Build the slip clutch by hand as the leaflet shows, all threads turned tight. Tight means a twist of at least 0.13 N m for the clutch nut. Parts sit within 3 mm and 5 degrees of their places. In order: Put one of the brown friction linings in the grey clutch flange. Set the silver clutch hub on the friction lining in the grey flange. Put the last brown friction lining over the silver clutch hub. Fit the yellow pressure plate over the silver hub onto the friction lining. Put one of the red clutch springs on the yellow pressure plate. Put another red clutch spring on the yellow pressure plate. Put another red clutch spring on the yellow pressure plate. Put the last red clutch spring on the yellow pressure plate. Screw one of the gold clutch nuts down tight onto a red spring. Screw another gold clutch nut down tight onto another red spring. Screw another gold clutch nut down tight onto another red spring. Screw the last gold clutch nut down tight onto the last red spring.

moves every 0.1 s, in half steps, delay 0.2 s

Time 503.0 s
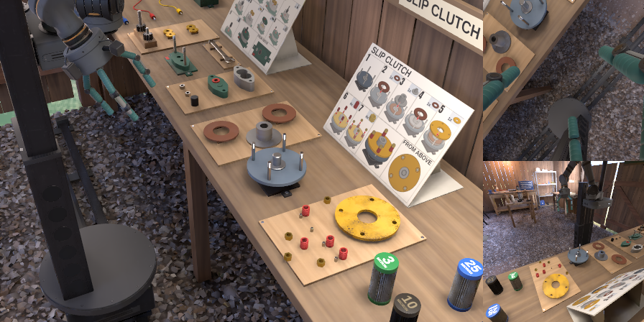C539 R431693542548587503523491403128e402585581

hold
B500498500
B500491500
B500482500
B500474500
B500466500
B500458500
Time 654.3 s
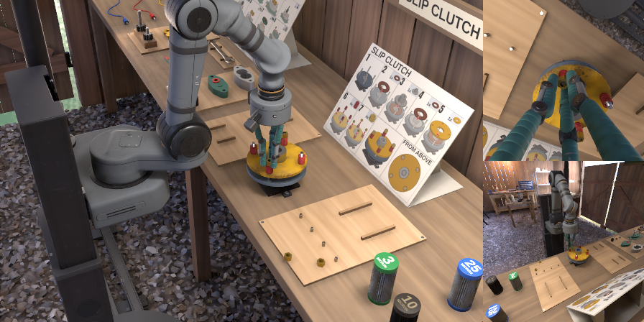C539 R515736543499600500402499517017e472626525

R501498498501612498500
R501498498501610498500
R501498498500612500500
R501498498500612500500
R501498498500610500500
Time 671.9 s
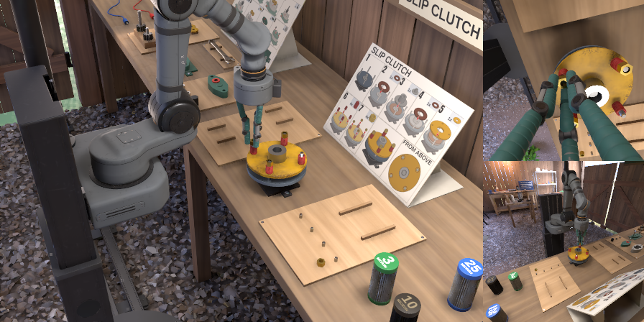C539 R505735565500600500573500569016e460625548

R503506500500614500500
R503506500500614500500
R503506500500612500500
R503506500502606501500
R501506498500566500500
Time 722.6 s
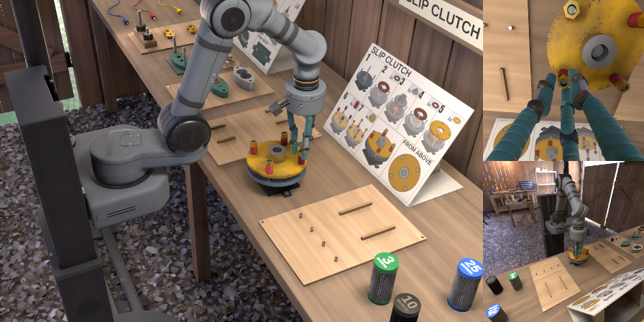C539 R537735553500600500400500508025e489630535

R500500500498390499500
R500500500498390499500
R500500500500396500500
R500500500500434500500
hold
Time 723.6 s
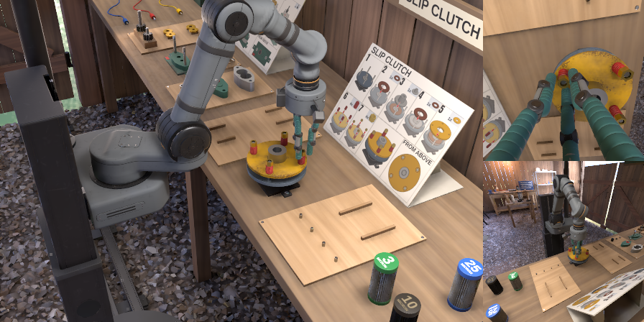C539 R537735553500600500444500417024e490631532

R500500500500600500500
R500500500500610500500
R500500500502612501500
R500500500502612501494
R500500500502610501500
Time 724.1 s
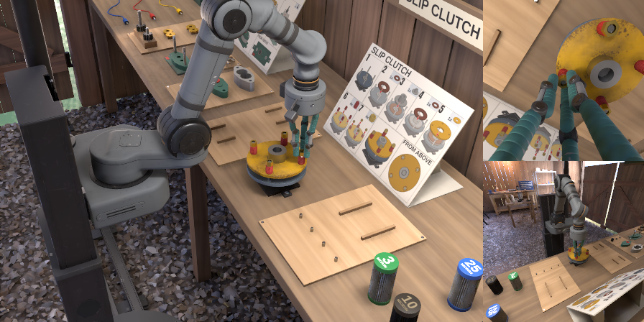C539 R537735553500600500400500494017e489631535

R500500500500610500500
R501500498500610500500
R501500498502610501500
R501500498502612501500
R501500498500612500500
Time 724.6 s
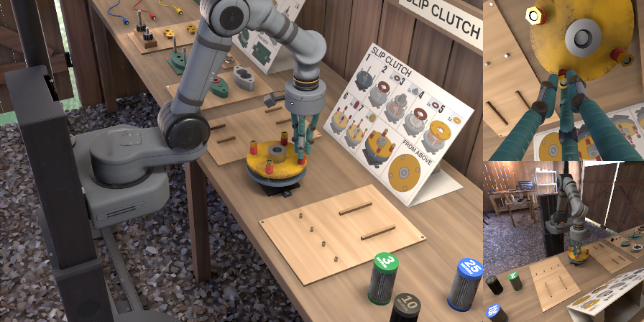C539 R537735553500600500454500589016e489630538

R501500498500610500500
R501500498500610500500
R501500498500610500500
R501500498500612500500
R501498498500612500500
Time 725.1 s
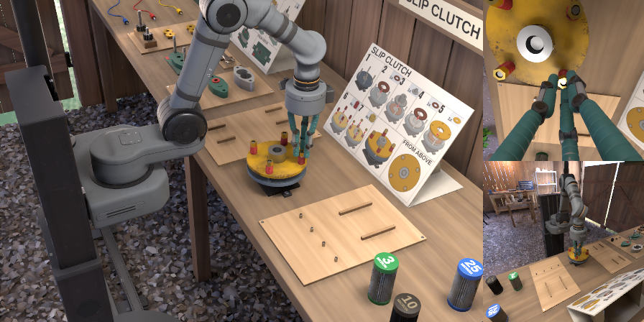C539 R536736553500600500554500584016e488630542

R501498498500610500500
R501498498500610500500
R501498498500610500500
R501498498500610500500
R501498498500610500500
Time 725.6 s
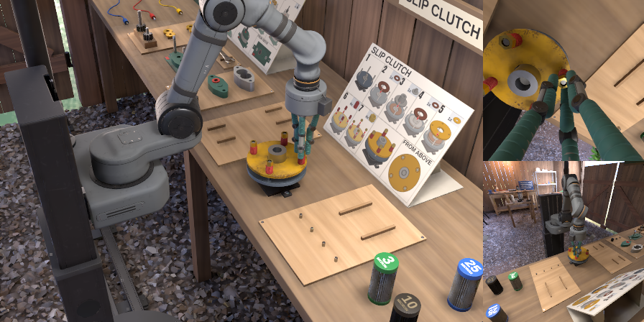C539 R536736553499600500600501497016e487631546

R501498498500612500500
R501498498500610500500
R501498498500604500500
R501498498500566500500
hold
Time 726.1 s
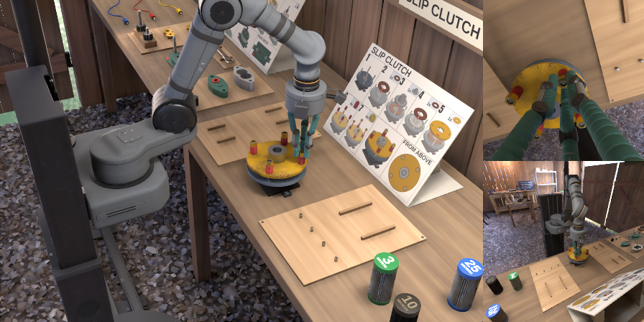C539 R536736553499600500558501418016e486632549

hold
hold
R501498498498474499510
R501498498498446499508
R501498498500418500500
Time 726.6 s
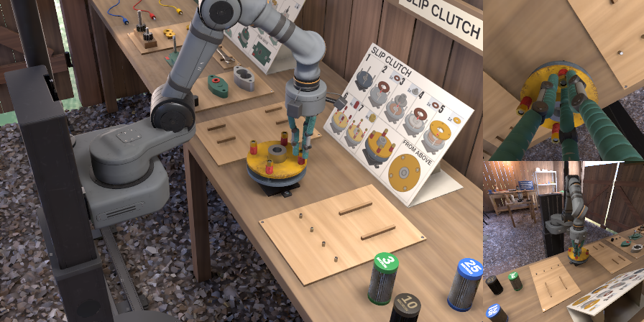C539 R537735553500600499559500420020e486632549

R500500500500400500500
R499500502500390500500e504496481
R499500502500388500500
R500500500500390500500
R499500502500390500500
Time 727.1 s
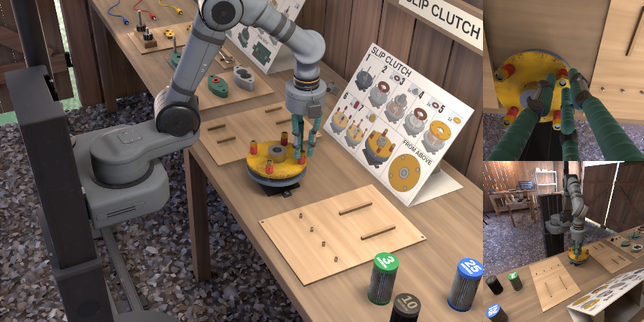C539 R537735553500600500600500503025e486631545

R499502502500390500500
R500502500500390500500
R500500500500390500500
R500500500500390500500
R500500500500390500500
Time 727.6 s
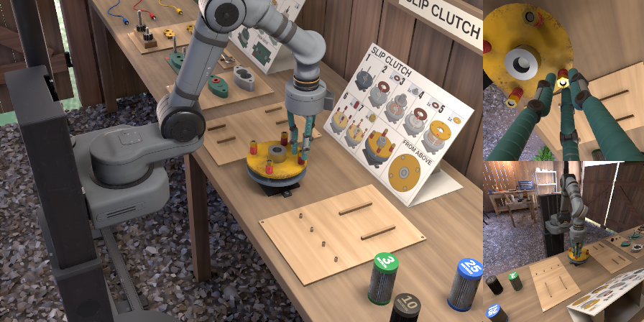C539 R537735553500600500557500582025e487630542

R500500500500388500500
R500500500500388500500
R500500500500390500500
R500500500500390500500
R500500500498390499500
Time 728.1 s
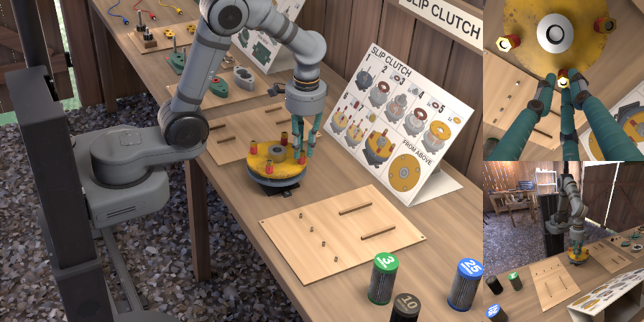C539 R537735553500600500457500590025e489630538

R500500500498390499500
R500500500500388500500
R500500500500388500500
R500500500500388500500
R500500500498390499500
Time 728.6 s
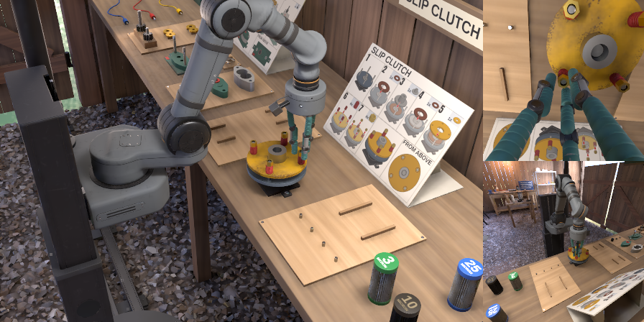C539 R537735553500600500400500498025e489631535

R500500500498390499500
R500498500500390500500
R500500500500396500500
R498500499500436500500
R500500500500476500500
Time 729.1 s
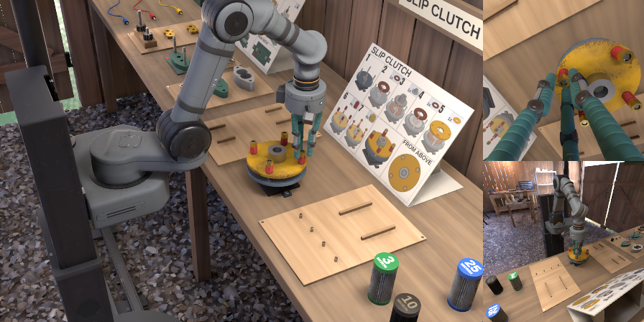C539 R537735553500600500445500416025e490631532

hold
hold
R500500500500510500484
R500500500500526500500
R500500500500560500500
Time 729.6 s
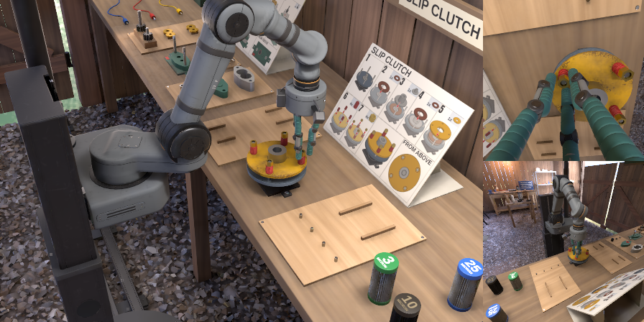C539 R537735553500600500445500417023e490631532

R500500500500594500500
R500500500500610500500
R500500500502610501500
R500500500502610501500
R500500500502612501500
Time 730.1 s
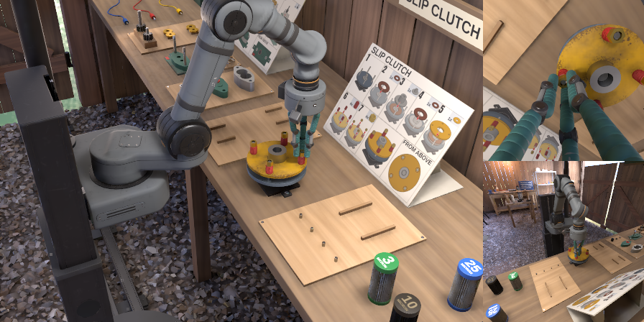C539 R537735553500600500402500481016e490631534

R500500500500612500500
R501500498500612500500
R501500498502610501500
R501500498502612501500
R501500498500612500500
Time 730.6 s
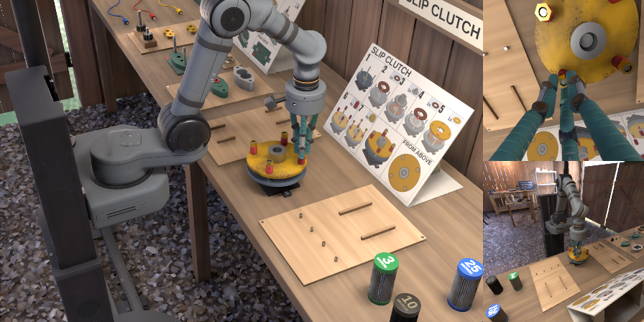C539 R537736553500600500442500582016e489630537

R501500498500610500500
R501500498500610500500
R501500498500612500500
R501500498500612500500
R501500498500610500500
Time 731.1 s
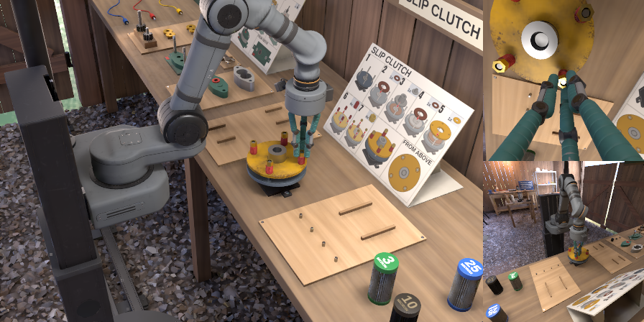C539 R537736553500600500542500591016e488630541

R501500498500610500500
R501500498501610498500
R501500498501610498500
R501500498500604500500
R501500498500568500500
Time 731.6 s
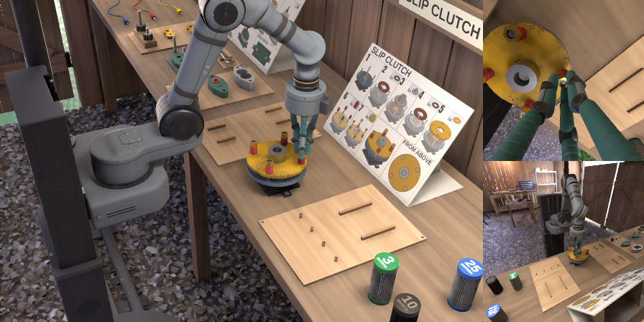C539 R536736553500600500599500511016e487631544

R501500498500526500500
hold
hold
R501500498500504500540
R501500498500504500540
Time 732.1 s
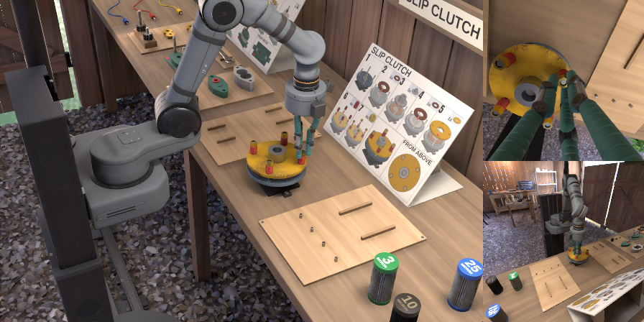C539 R536736553500600500600500492017e486631546

R501500498500502500540
R500500500500500500540
R499500502500500500539
hold
hold
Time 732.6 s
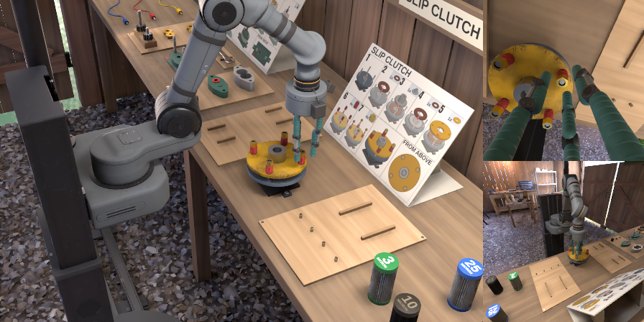C539 R537736553500600500600500491049e487631545

hold
hold
hold
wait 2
R500488500
R500466500
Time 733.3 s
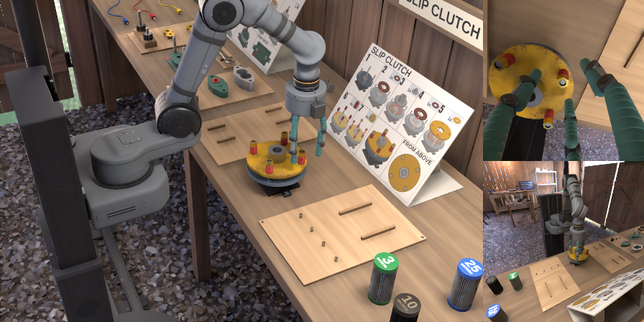C539 R537736553500600500600500491070e487631545

R500444500501500496500
R500430500501500488500
R502422501503500482500
R502420501504500481500
R503422500504500481500
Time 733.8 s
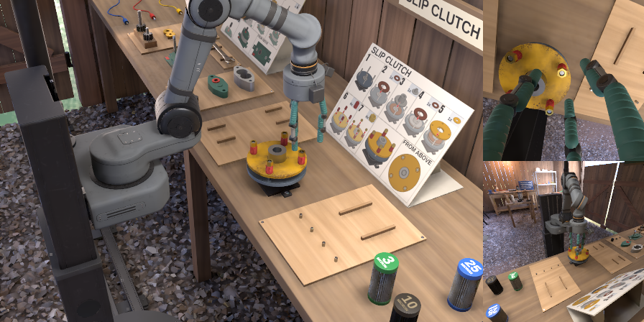C539 R537718553510599502599490491070e475627543

R503422500502500481500
R503428500502500484500
R502440501504500485500
R502460501503500490500
R502482501
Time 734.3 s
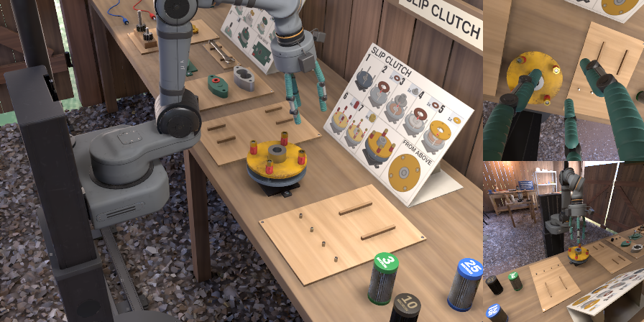C539 R538700553525597504596475490070e460625541

hold
hold
hold
R498500499
hold
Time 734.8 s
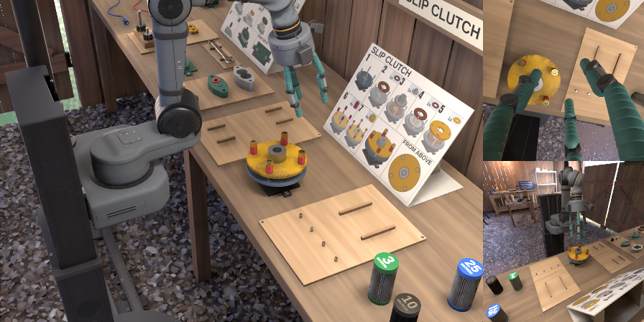C539 R538698553527596505596473490070e459625541

hold
hold
hold
hold
hold
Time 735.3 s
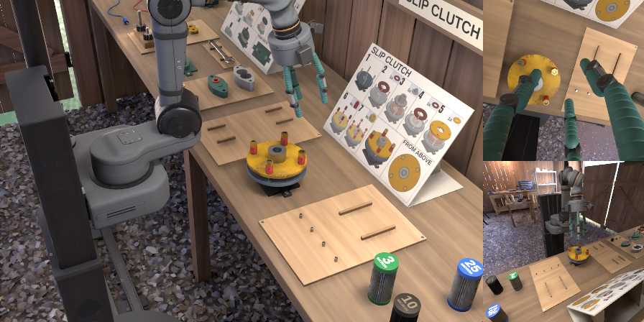C539 R538698553527596505596474490070e459625540

hold
hold
hold
hold
hold
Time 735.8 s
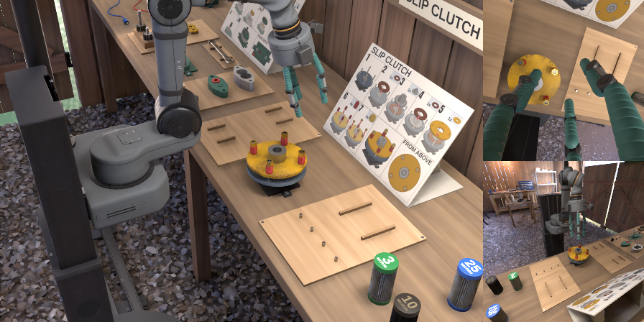C539 R538698553527596505596474490070e459625540

done
